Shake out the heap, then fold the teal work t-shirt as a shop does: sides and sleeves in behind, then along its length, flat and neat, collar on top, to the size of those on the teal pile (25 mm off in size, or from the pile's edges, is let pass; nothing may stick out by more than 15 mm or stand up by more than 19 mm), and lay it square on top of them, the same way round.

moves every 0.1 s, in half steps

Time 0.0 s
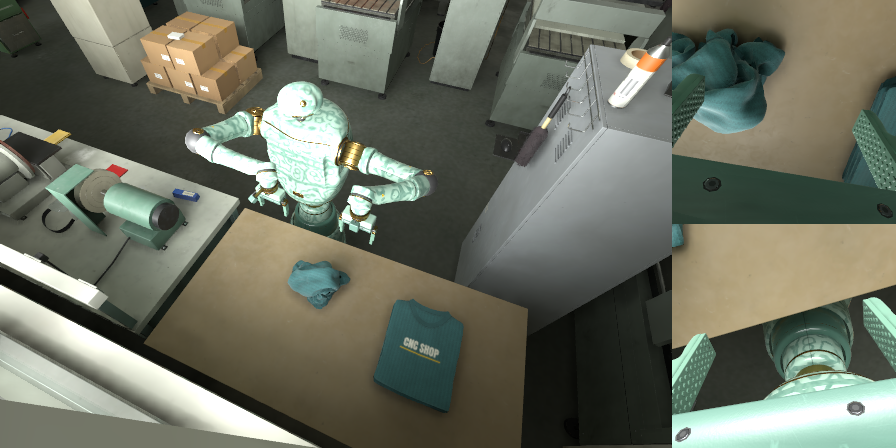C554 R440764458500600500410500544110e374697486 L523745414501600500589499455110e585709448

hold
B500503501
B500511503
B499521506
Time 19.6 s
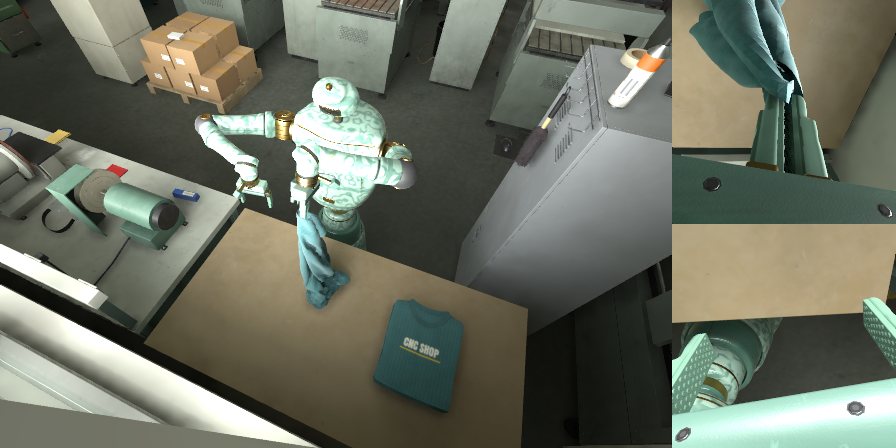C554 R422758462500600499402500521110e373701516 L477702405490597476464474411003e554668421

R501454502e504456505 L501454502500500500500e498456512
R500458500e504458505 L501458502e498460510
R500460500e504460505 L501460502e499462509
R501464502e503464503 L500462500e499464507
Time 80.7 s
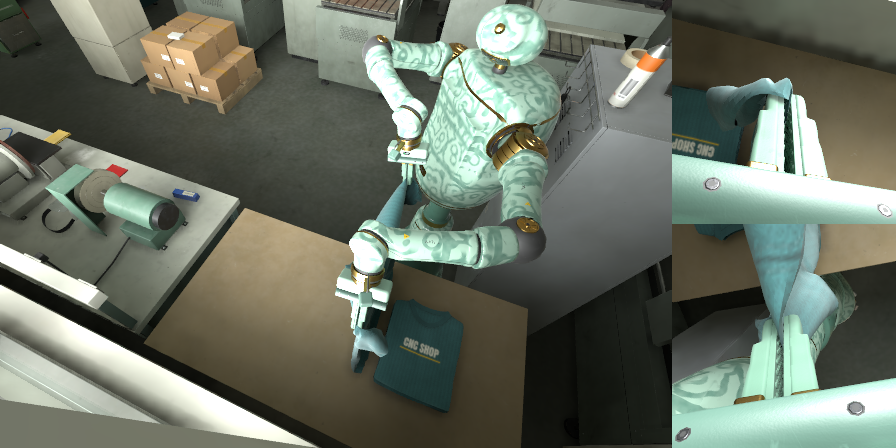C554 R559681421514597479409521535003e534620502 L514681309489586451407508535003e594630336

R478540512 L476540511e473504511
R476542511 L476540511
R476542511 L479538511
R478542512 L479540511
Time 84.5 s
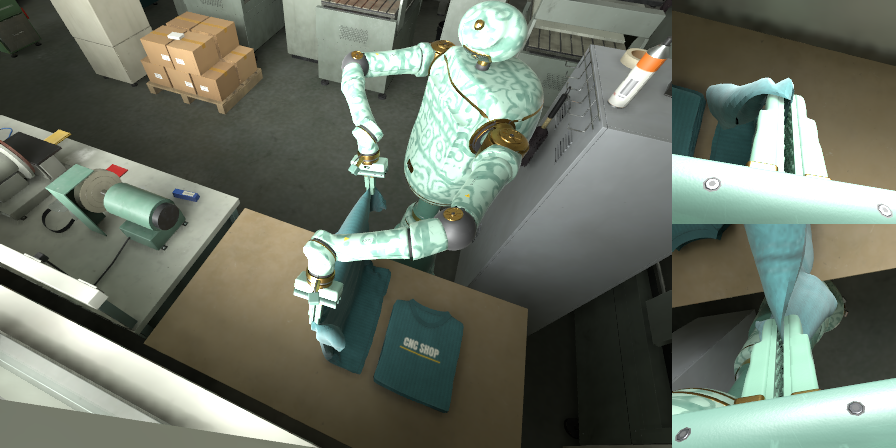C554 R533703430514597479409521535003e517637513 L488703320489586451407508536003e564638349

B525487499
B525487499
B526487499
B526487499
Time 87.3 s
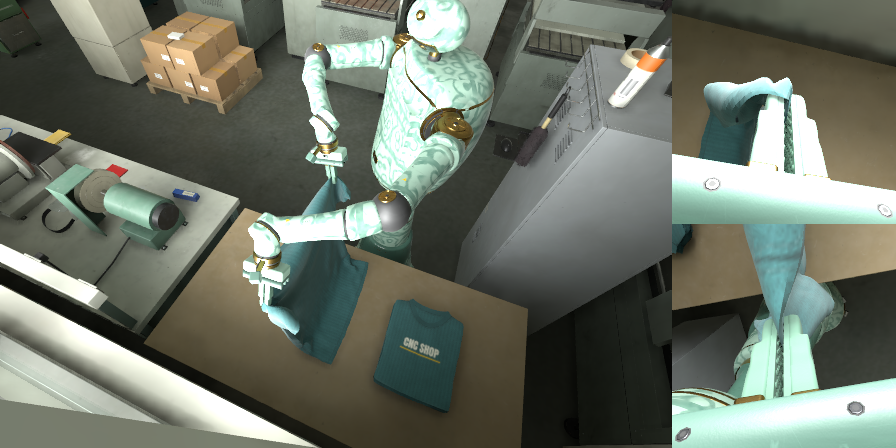C554 R502703442514597479409521536003e486637524 L456703331488586451407508536003e533638359

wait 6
R501502501 L501502501
R501512501e500512500 L501510501e504524498
R501524501e500526500 L501522499e504546496
R500534500e500538500 L503536497e505558494
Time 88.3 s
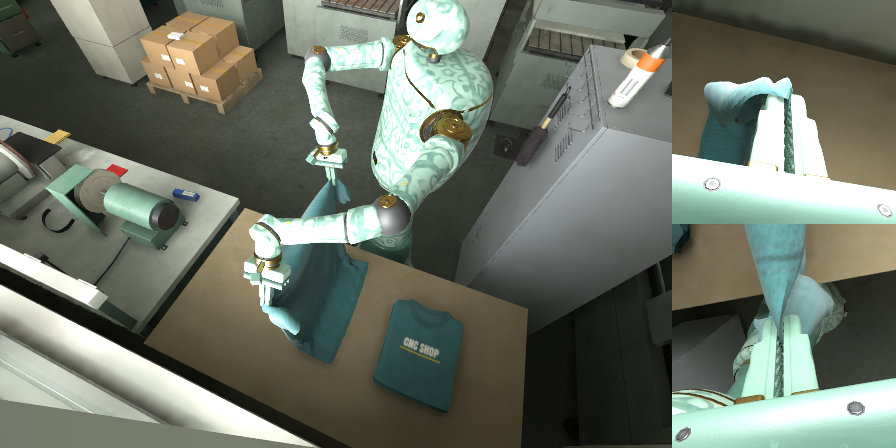C554 R502707442514597479409521536003e486640524 L456706331488587451407508536003e533643359

R500544500e499544499 L501544499e504564496
R500552500e499550499 L500550500e501568499
R501548501e499546499 L501548501e501562499
R501540501e497540500 L500540500e501552499
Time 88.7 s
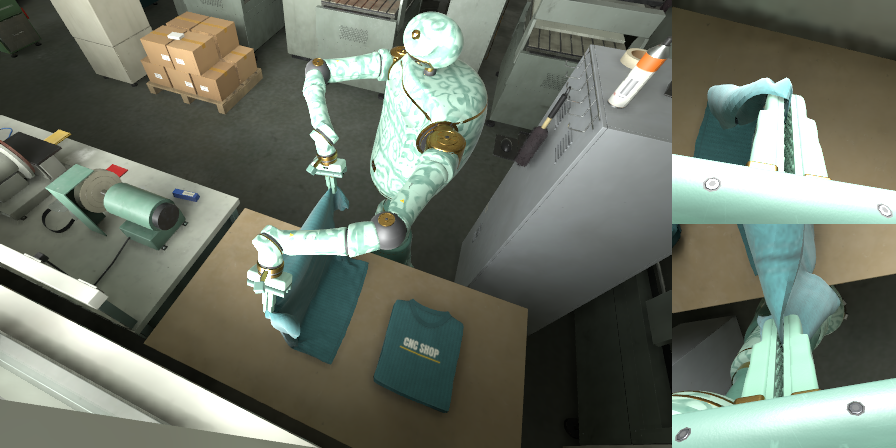C554 R502717442514597479409521536003e486650524 L456717331488587451407508536003e534657359

R501538501e497540500 L501538499e501550499
R501536501e497536500 L503536500e501546499
R501530501e497530500 L501532501e501538499
R501528501e497528500 L500528500e499536499
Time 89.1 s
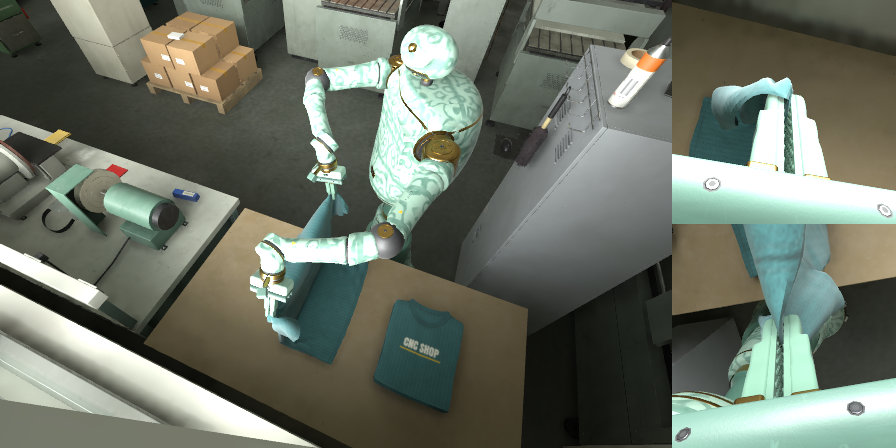C554 R502725442514597479409521536003e486658524 L456725331488587451407508536003e535667358

R501532501e497534500 L500532500e499542499
R501534501e497536500 L501534501e500546497
R500536500e497538500 L503536500e501548496
R500540500e497540500 L501540499e500550497
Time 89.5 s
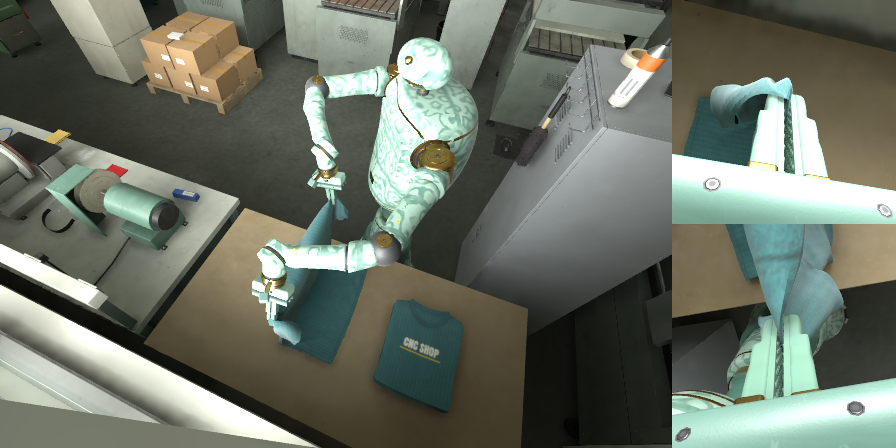C554 R502732442514597479409521536003e485666524 L456732331488587451407508536003e535677358

R501540501e496540499 L501540499e499550499
R501536501e496536499 L500534500e499546499
R501532501e496534499 L501532501e500544497
R501534501e496534499 L501534501e500548497
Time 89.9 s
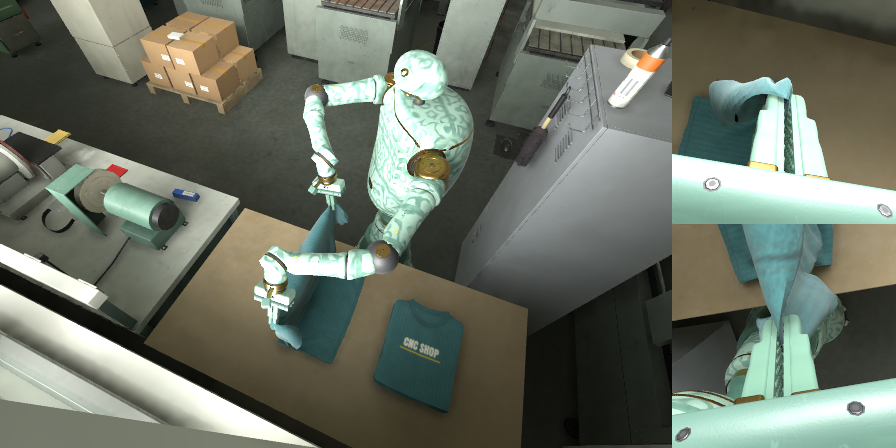C554 R502740442514597479409521536003e484674524 L456740331488587451407508536003e535687357

R501530501e494532500 L501530501e500550497
R500518500e494524500 L501518499e500542497
Re497510500 Le501524499
R501500501
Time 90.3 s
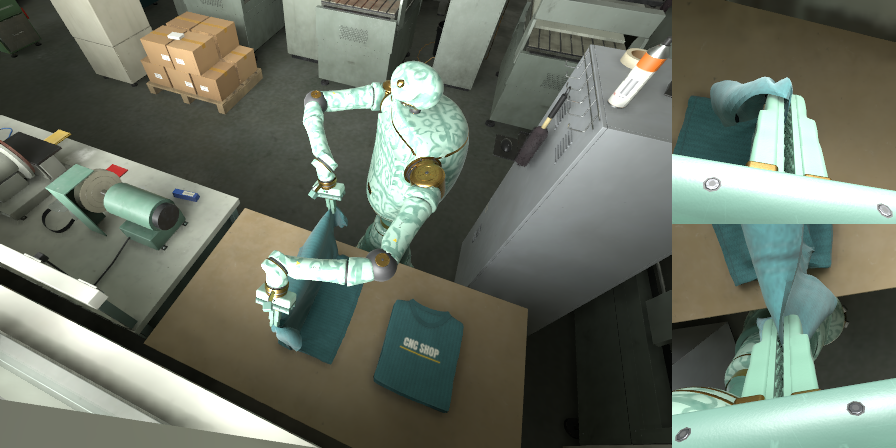C554 R502746442514597479409521536003e483680524 L456746331488587452407508536003e536696357

hold
hold
hold
hold
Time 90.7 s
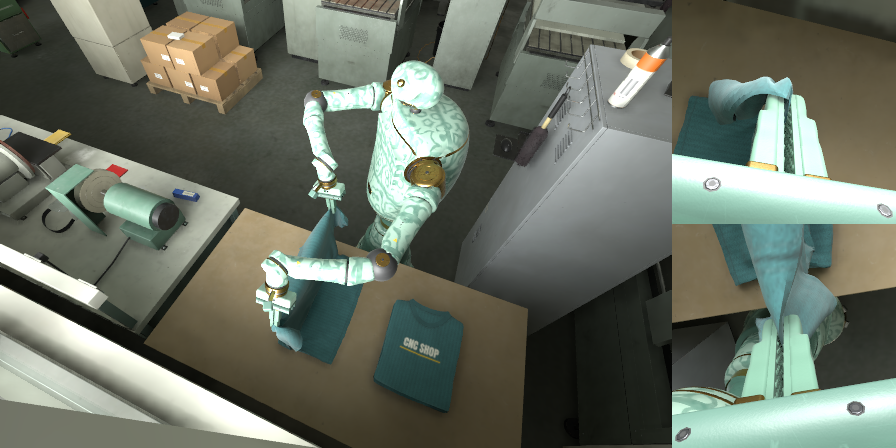C554 R502746442514597479409521536003e483679524 L456746331488587451407507536003e536696357

hold
hold
B502499500
B506496500
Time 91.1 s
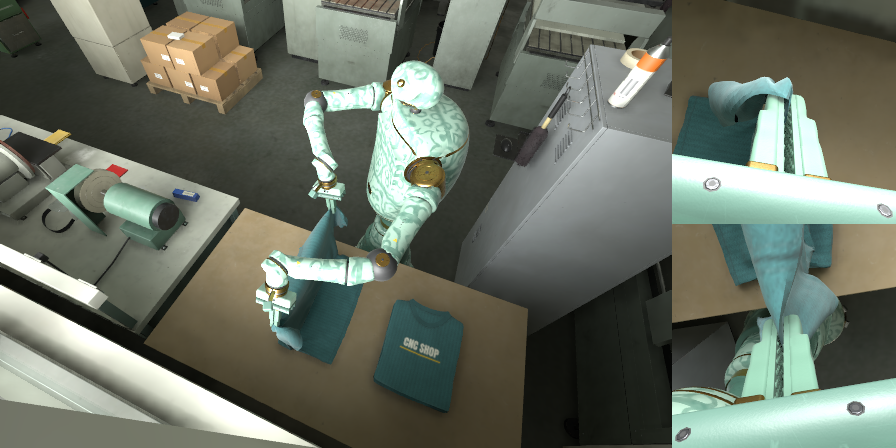C554 R502746442514597479409521536003e483679524 L456746331488587451407507536003e535696357

B511493500
L497500503499500499500 B515492500
B518490500
B521488501
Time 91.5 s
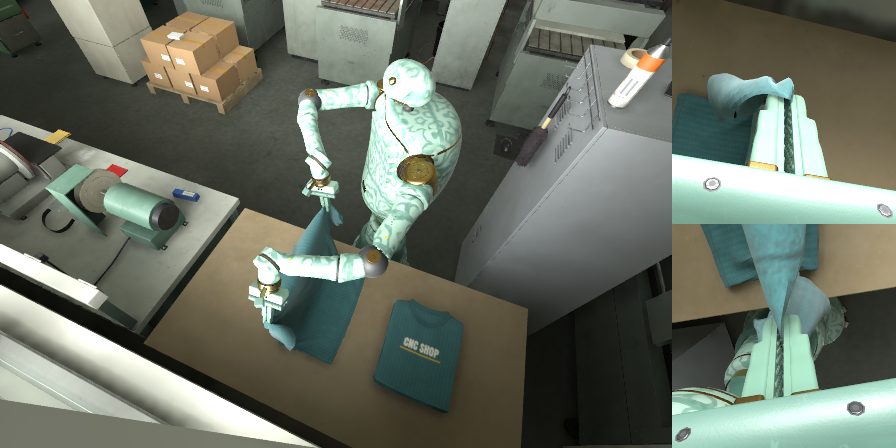C554 R495746445514597479409521536003e476679527 L449746334488586451407508536003e528696360

L501498501 B523486501
B525485500
B525485500
B524486501
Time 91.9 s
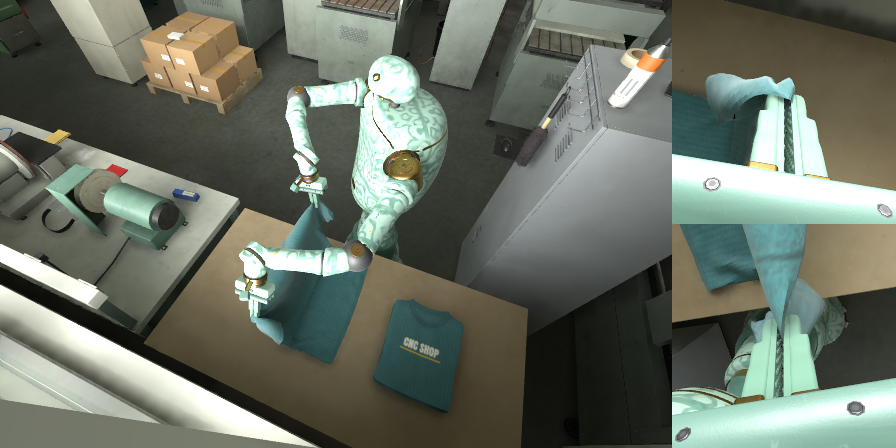C554 R484746449514597479409521536003e465679531 L438746339489586451407508536003e517696364

B524486501
B522487500
B519489500
B515491500
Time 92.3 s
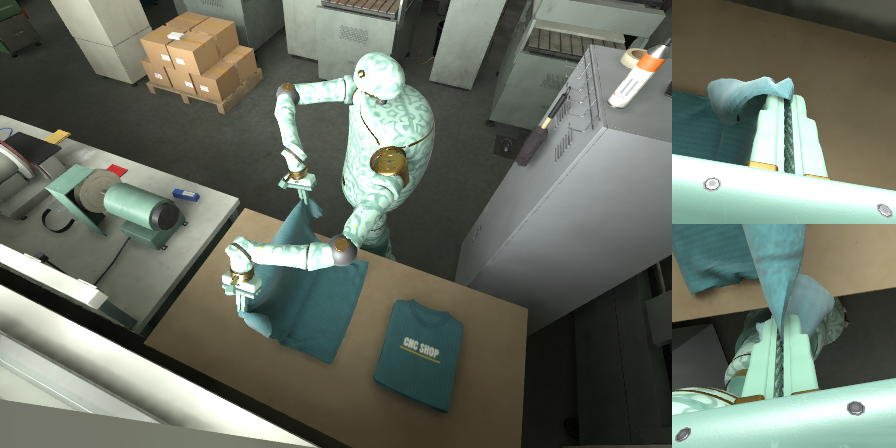C554 R474746453514597479409521536003e455679535 L429746342489586451407508536003e507696368

B512493500
B508496501
hold
hold
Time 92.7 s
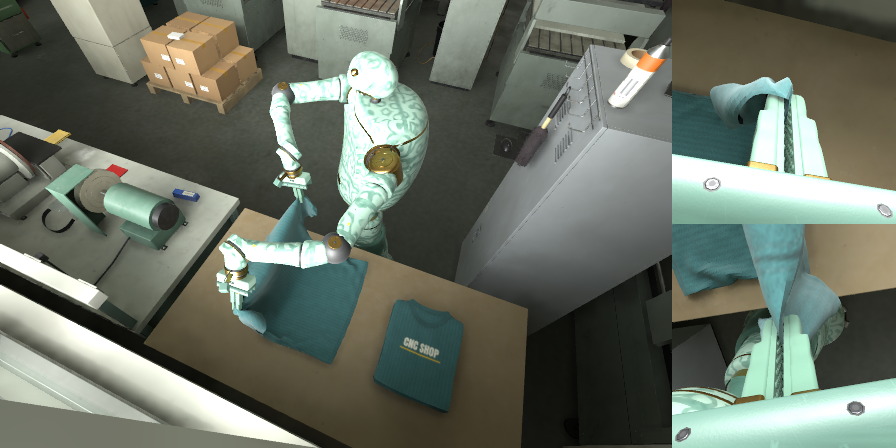C554 R469746455514597479409521536003e451679537 L424746344489586451407508536003e504696370

hold
hold
hold
hold
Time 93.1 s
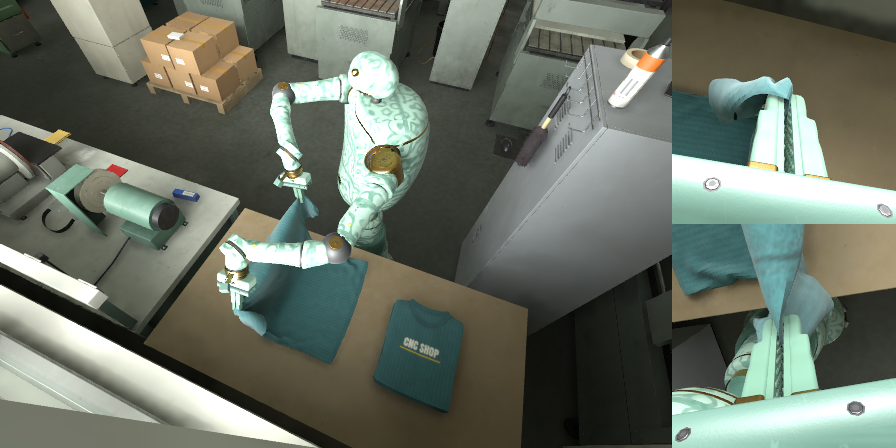C554 R470746455514597479409521536003e451679537 L424746344489586451407508536003e504696370

hold
hold
hold
R500502500 L501500501
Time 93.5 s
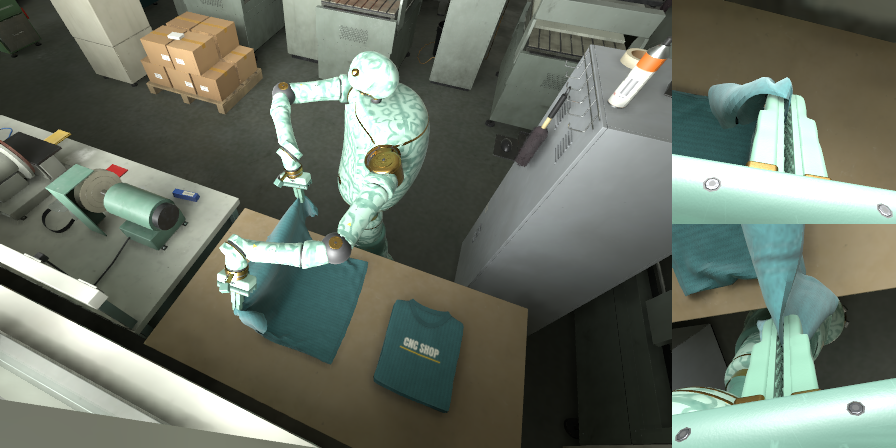C554 R470746455514597479409521536003e451679537 L424746344489586451407508536003e504696370

R500510500e499510499 L501508501e500516500
R501522501e497522500 L500522500e499534501
R501532501e494532500 L500534500e497546500
R500542500e493540499 L500544500e499550499
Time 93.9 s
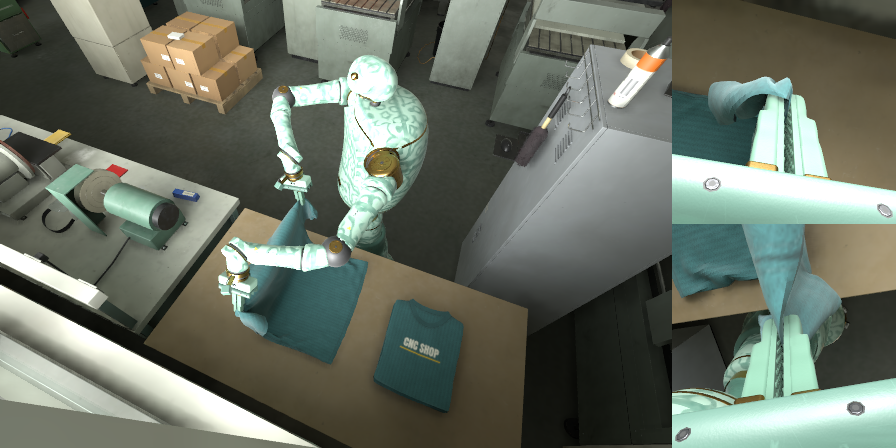C554 R470750455514597479409521536003e450684537 L424749344489587451407508536003e504702370

R500550500e494544497 L500550500e499554499
R501542501e493540499 L501542499e499550499
R501536501e493536499 L500536500e497542497
R501534501e493534499 L501534501e498540496
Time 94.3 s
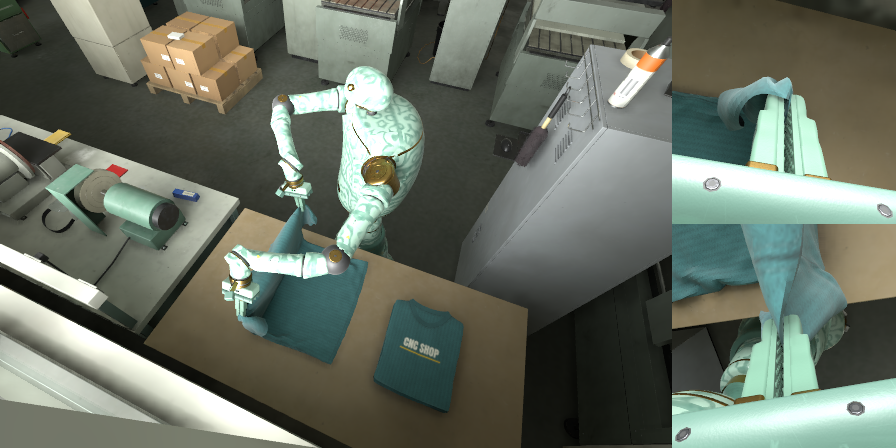C554 R470761454514597479409521536003e449693536 L424761344489587451407508536003e504713369

R501538501e493536499 L501536501e498544496
R500536500e493536499 L501534499e498542496
R500534500e493534499 L501534499e497540497
R501530501e493530499 L500530500e497536497
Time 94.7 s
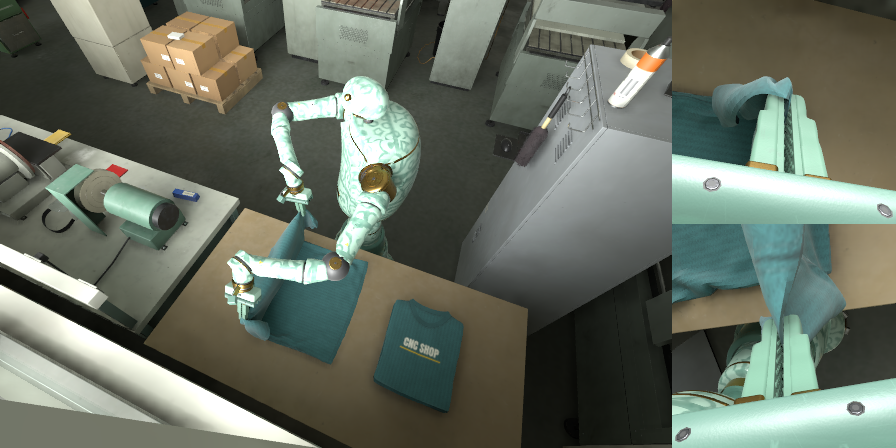C554 R470769454514597479409521536003e447701536 L424769344489587451407508536003e504722369

R501530501e493530499 L500530500e497534494
R501534501e490534499 L500534500e497540494
R500538500e490538499 L501538501e498546496
R500536500e491534497 L501536501e498542496
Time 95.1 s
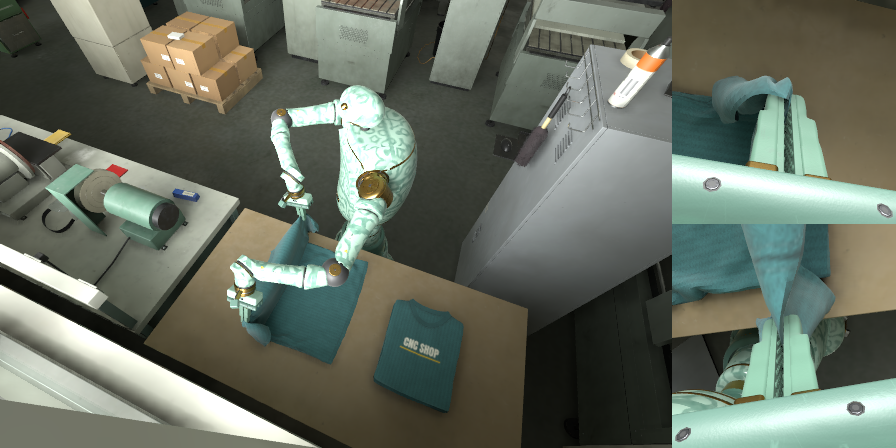C554 R470777454514597479409521536003e446709535 L424777344489587451407508536003e504731368

R501534501e491532497 L503534500e498540496
R501530501e491530497 L501530499e497538494
R501530501e490528496 L500530500e497538494
R501526501e490526496 L500524500e498538493
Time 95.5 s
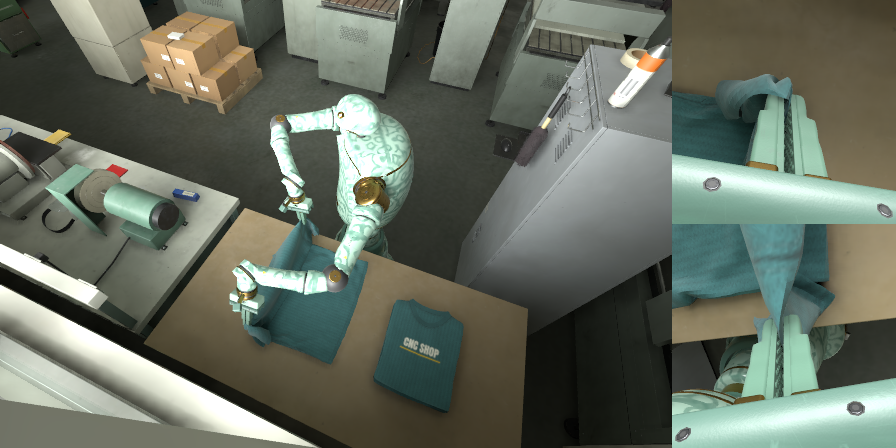C554 R470783455514597479409521536003e444715535 L424783344489587451407508536003e504739366

R501516501e491516497 L503512500e500530494
R501504501e496504499
L501498501
hold
